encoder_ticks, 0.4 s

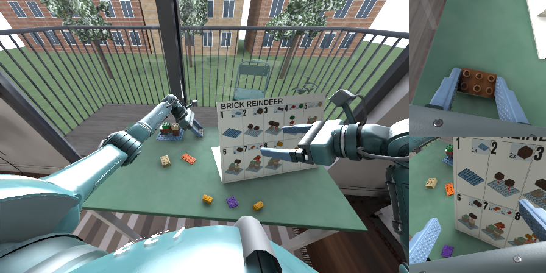R joints 34 32 -15 132 -113 87 -3, 425 -93 227, 45 69 -56, 85 -52 5, 110. L joints 59 21 -32 40 -104 83 -77, 639 203 22, 14 -62 -77, -98 -22 0, 47. Torso joints 287. Base. Camera 110 23 482, 72 21 -67, 28 -96 0
2430,2406,1881,3555,761,3033,2012,110,2720,2290,1684,2505,864,2987,1175,47,287,0,0,2048

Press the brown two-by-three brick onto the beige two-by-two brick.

2430,2406,1881,3555,761,3033,2012,110,2716,2297,1685,2526,864,2987,1195,37,287,0,0,2048
